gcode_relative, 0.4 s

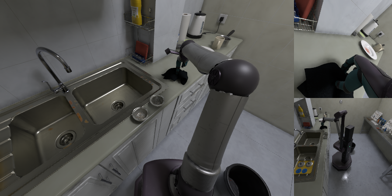R 698 -39 883, 0 0 -100, 98 -19 0, 28, tips 18 18 125, 21 63 125, 7 60 123, -10 40 66, -21 39 60. Base. Head 2 48. Camera 21 156 1335, 67 2 -74, 4 -100 0

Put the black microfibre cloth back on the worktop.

G91 G1 X0.0 Y0.0 Z0.0 A0.0 B0.0 C0.0 S79.9
M100 (thumb) -1.7 -7.9 -0.9
M100 (index) 0.0 24.8 0.1
M100 (middle) -2.2 22.9 4.4
